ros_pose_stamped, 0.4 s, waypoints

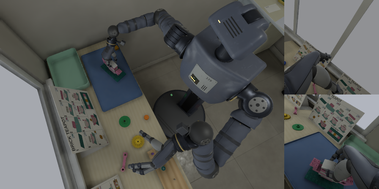R 311 -518 136, -3 24 -97, 99 11 -1, 15, tips 15 26 124, 16 67 125, 6 45 62, -10 42 56, -22 41 51. L 552 50 542, 46 -75 -48, -84 -54 4, 96, tips 15 12 123, 21 -106 124, 4 -106 125, -13 -107 122, -28 -104 102. Base. Camera 558 85 1160, -23 -27 -93, -76 65 0
right_pose: {position: {x: 0.3113, y: -0.5181, z: 0.1360}, orientation: {x: -0.664, y: -0.737, z: -0.081, w: 0.094}}
right_gripper: {position: 0.0151}
right_thumb: {thumb_x: 0.0151, thumb_y: 0.0260, thumb_z: 0.1241}
right_index: {index_x: 0.0158, index_y: 0.0672, index_z: 0.1250}
right_middle: {middle_x: 0.0060, middle_y: 0.0450, middle_z: 0.0624}
right_ring: {ring_x: -0.0101, ring_y: 0.0422, ring_z: 0.0562}
right_little: {little_x: -0.0217, little_y: 0.0414, little_z: 0.0506}
left_pose: {position: {x: 0.5520, y: 0.0497, z: 0.5417}, orientation: {x: 0.760, y: -0.403, z: 0.440, w: 0.258}}
left_gripper: {position: 0.0960}
left_thumb: {thumb_x: 0.0151, thumb_y: 0.0120, thumb_z: 0.1231}
left_index: {index_x: 0.0211, index_y: -0.1056, index_z: 0.1242}
left_middle: {middle_x: 0.0040, middle_y: -0.1062, middle_z: 0.1253}
left_ring: {ring_x: -0.0126, ring_y: -0.1069, ring_z: 0.1215}
left_little: {little_x: -0.0282, little_y: -0.1044, little_z: 0.1022}
base: {forward: 0.0000, left: 0.0000, turn_left: 0.000}

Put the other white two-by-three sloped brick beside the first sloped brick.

right_pose: {position: {x: 0.3115, y: -0.5213, z: 0.1321}, orientation: {x: -0.663, y: -0.738, z: -0.079, w: 0.094}}
right_gripper: {position: 0.0000}
right_thumb: {thumb_x: 0.0167, thumb_y: 0.0409, thumb_z: 0.1201}
right_index: {index_x: 0.0169, index_y: 0.0532, index_z: 0.1209}
right_middle: {middle_x: 0.0060, middle_y: 0.0450, middle_z: 0.0623}
right_ring: {ring_x: -0.0105, ring_y: 0.0417, ring_z: 0.0567}
right_little: {little_x: -0.0210, little_y: 0.0405, little_z: 0.0513}
left_pose: {position: {x: 0.5518, y: 0.0500, z: 0.5418}, orientation: {x: 0.759, y: -0.403, z: 0.440, w: 0.258}}
